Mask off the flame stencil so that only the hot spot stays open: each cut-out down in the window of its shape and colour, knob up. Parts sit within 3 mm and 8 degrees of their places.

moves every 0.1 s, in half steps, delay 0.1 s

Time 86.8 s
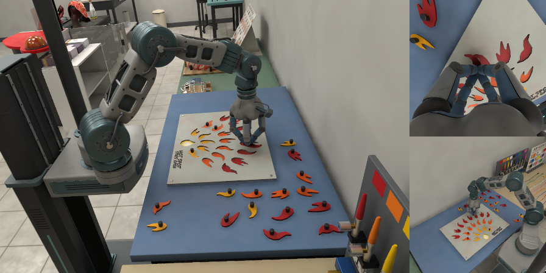C532 R523645470501600500401501510006t500488658i512500657m500513658r487500657e463551441

R490510494500484500500
R498504499498494501500t500510495i486500493m500485492r512500494
Rt500508496i488500494m500487494r510500495
hold
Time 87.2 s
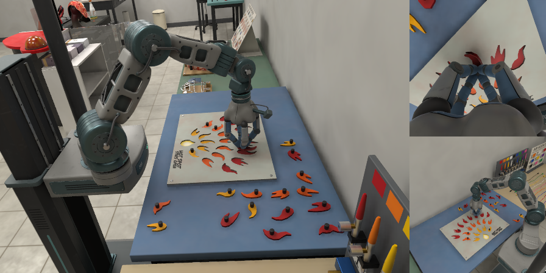C532 R520646469500600500400500493006t500488658i512500657m500513658r487500657e461550440

R500502500m501487493
R498510501
R498520501
R500520500
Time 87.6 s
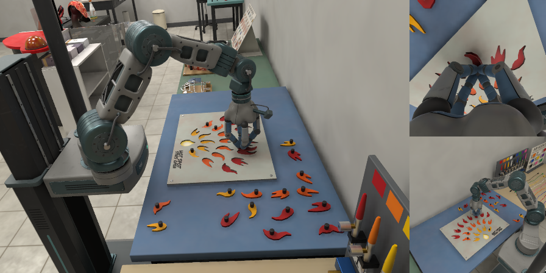C532 R520648469500600499400500493006t500488658i512500658m500513658r487500657e462551440

R500516500
R500512500
R500508500
R500504500
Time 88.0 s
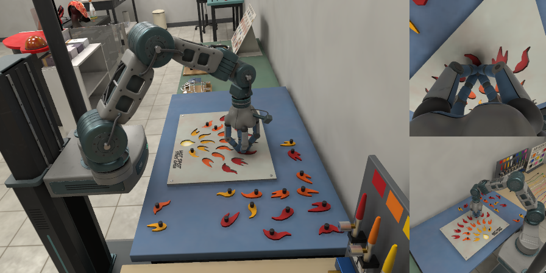C532 R520651469500600499400500493006t500488658i512500658m500513658r487500657e463551441

hold
hold
Rt500504498i494500497m500493497r505500498
Rt500501500i499500500m500501500r499500500
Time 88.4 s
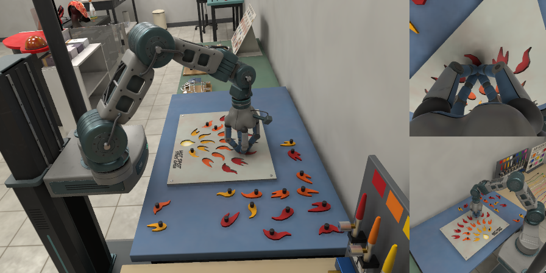C532 R520652469500600500400500493006t500488658i512500658m500513658r487500657e463551441

Rt500498500i502500500m500502500r498500500
Rt500496500i504500500m500504500r496500500
Rt500490499i510500499m500508499r491500499
Rt500490499m500508499r491500500
